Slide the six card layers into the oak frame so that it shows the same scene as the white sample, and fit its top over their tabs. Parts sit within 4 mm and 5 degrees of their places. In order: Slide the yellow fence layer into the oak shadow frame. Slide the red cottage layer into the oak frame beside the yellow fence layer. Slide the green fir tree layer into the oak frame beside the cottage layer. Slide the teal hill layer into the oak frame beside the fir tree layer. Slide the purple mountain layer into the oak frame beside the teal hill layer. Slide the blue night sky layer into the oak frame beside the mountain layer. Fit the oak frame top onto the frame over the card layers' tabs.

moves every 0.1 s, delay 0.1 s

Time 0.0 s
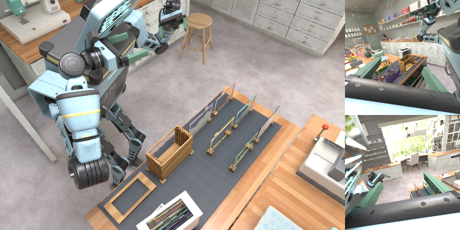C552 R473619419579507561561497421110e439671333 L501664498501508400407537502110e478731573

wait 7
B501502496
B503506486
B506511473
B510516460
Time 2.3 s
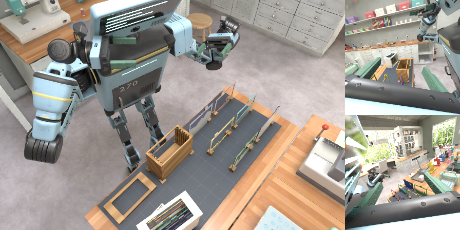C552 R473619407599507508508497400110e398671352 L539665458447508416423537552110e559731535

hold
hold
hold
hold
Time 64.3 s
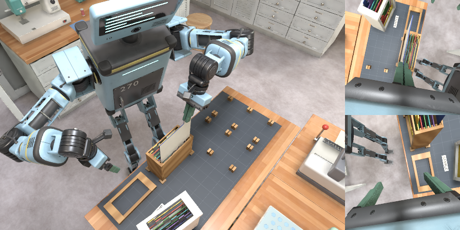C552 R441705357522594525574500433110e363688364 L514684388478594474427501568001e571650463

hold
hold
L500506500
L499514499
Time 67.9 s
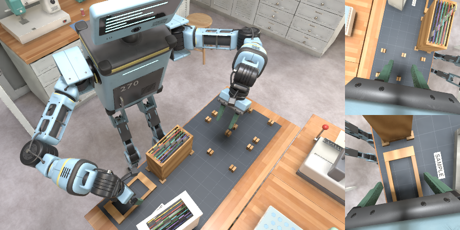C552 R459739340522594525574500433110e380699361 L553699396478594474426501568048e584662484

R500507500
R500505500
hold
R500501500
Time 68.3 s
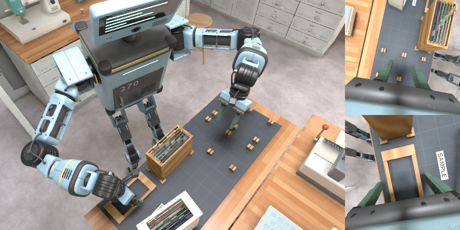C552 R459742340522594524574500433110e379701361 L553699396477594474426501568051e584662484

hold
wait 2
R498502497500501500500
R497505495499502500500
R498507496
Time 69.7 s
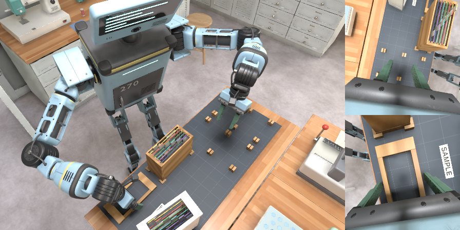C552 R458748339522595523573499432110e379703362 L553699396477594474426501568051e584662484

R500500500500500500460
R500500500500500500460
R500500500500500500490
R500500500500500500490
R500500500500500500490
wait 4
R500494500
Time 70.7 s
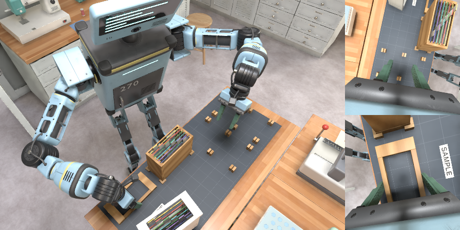C552 R458748339522595523573499432097e379703362 L553699396477594474426501568051e584662484

R500486500
R500474500
R499465500
R499455500
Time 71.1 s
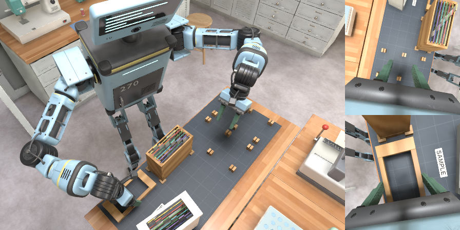C552 R458740339523595523573499432097e379701361 L553699396477594474426501568051e584662484

R500449500
R502446502
R505447506500500501500e510473492
R512450513e512469492
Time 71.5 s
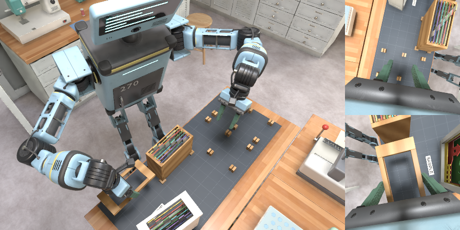C552 R459718339523595523573499431097e381693359 L553699396477594474426501568051e584662484

R519456520e515469493
R527470529500499500500e520479494 L500500500
R533482535e525489495
R536494539
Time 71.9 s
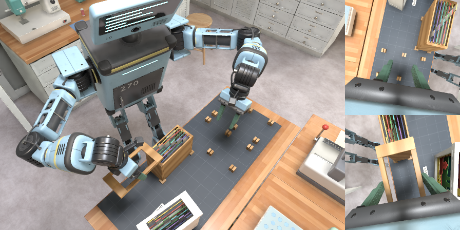C552 R469702350522595523573500432097e387681356 L553699396477594474426501568051e584662484

R537498540
R537501540
R537501539
R535503537
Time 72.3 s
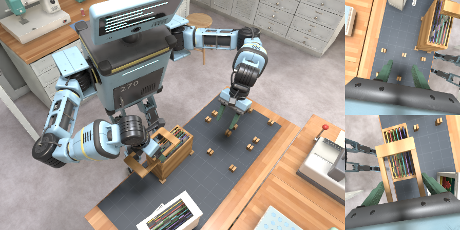C552 R485701367522595523573500432097e401680354 L553699396478594474426501568051e584662484

R531505534
R523510526
R515514515
R507513507
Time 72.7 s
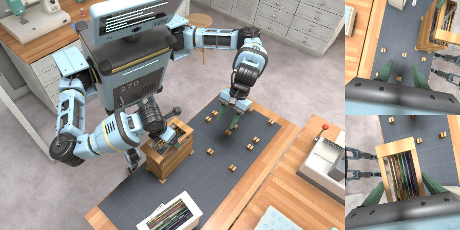C552 R497705380522595523573500432097e415681356 L553699396477594474426501568051e584662484

R502510502
R499507500
R499504500
R500502500
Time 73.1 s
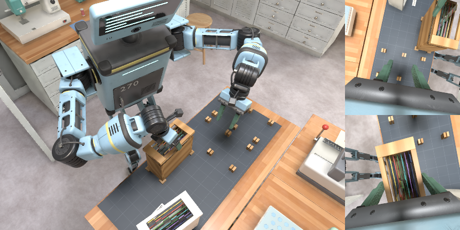C552 R498709381522595523573499432097e416684356 L553699396477594474426501568051e584662484

hold
hold
R500500499
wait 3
R500502500
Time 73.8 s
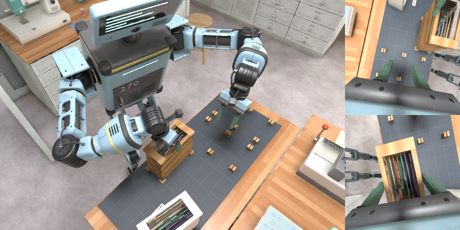C552 R498709380522595523573499432097e416684356 L553699396477594474426501568051e584662484

R501504499
R501505499
R501504500
R500505500
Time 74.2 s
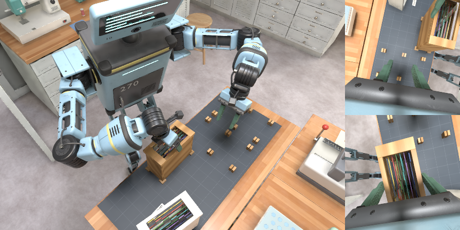C552 R499711380522595523573500432097e416685356 L553699396477594474426501568051e584662484

R500505500
R500505500
R500504501
R500505500
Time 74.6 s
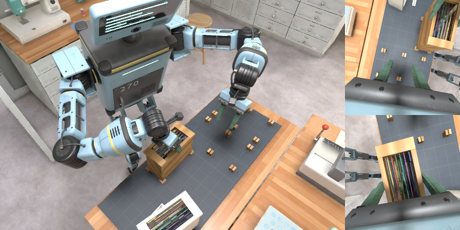C552 R499713380522595523573499432097e415686356 L553699396477594474426501568051e584662484

R500505500
R500505500
R500504500
hold
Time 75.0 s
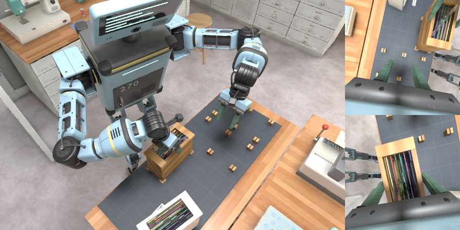C552 R499715380522595523573499432097e415687356 L553699396477594474426501568051e584662484

hold
R500501500500500500513
hold
R500501500
hold
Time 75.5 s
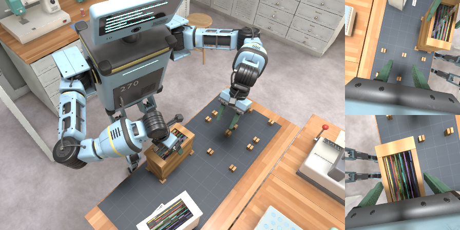C552 R499716380522595523573499432110e415688356 L553699396477594474426501568051e584662484

R500499500
R500495500
R499489500
R497480499
R494473498
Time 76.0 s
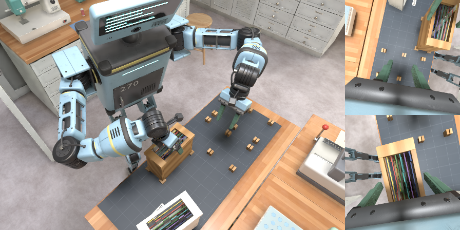C552 R499713380522595523573499432110e415686356 L553699396477594474426501568051e584662484

R484470495
R473471492
R464472489
R460474489
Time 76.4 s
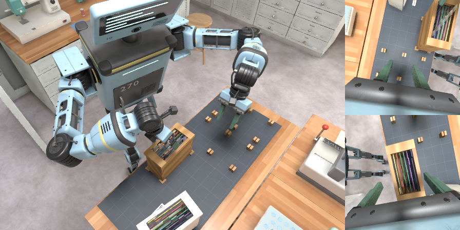C552 R492701378523595523573499432110e410681355 L553699396477594474426501568051e584662484

R461477489500500501500
R464479490e467483501
R470482492e468480502
R476486493e476486502
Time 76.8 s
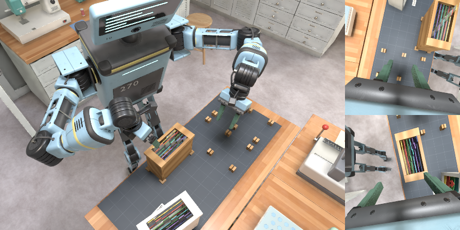C552 R475690374523595523573499432110e396675354 L553699396477594474426501568051e584662484

R484492495e486493502
R491494497e493497501 L500499500
R496497499
hold
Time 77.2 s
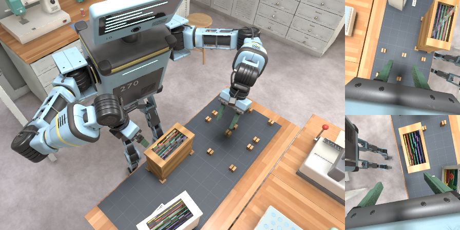C552 R468685372523594523573499432110e388671355 L553699396478594474427501568051e584662484

hold
hold
hold
hold
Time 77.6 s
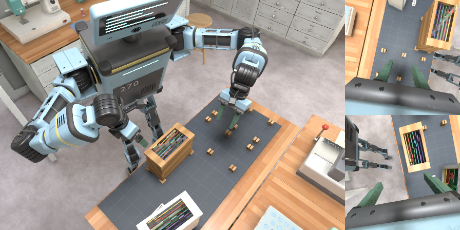C552 R467686372523595524573500432110e388671355 L553699396477594474426501568051e584662484

hold
hold
hold
hold
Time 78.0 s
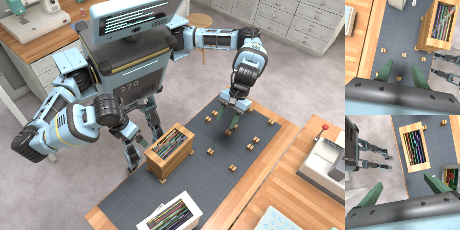C552 R467686372522595524573500432110e388671355 L553699396477594474426501568051e584662484

hold
hold
hold
hold
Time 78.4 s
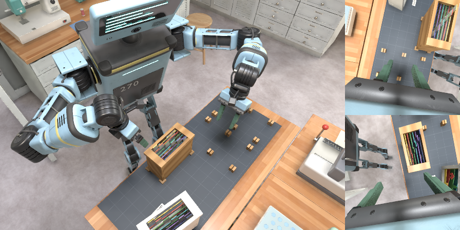C552 R467686372522595524573500432110e388671355 L553699396477594474426501568051e584662484

done
